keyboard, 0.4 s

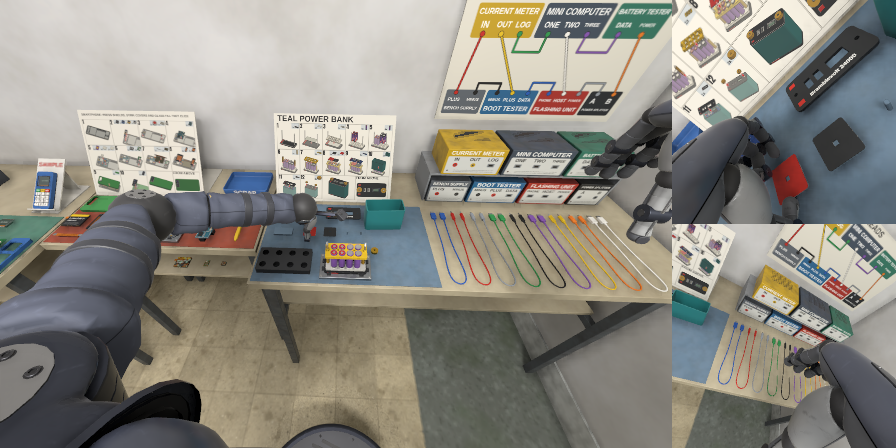R 316 181 223, 0 100 0, 34 0 94, 96, tips 15 -12 123, 21 106 124, 4 106 125, -13 107 122, -28 104 102. L -87 612 568, -12 99 0, -4 0 -100, 29, tips 16 -17 107, 16 -77 107, 6 -44 74, -10 -40 66, -21 -39 60. Base. Camera 620, 0 71 70, 100 0 0

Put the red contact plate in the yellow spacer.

L> f4 x1 thumb 0 -3 0 index 0 2 0
